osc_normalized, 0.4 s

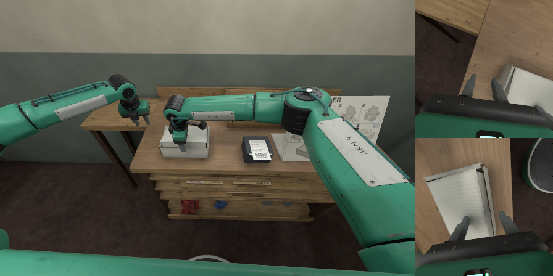R 604 133 104, 19 1 -98, -98 -2 -19, 71. L 678 334 143, 23 2 -97, 20 -98 3, 36. Base. Head 3 46. Camera 137 7 617, 69 3 -72, 5 -100 0

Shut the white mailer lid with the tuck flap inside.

[-0.026, 0.001, -0.090, -0.005, 0.146, 0.006, -0.28, 0.027, 0.008, 0.016, -0.016, 0.104, 0.007, 0.34, 0.000, 0.000, 0.000, 0.000, 0.000]
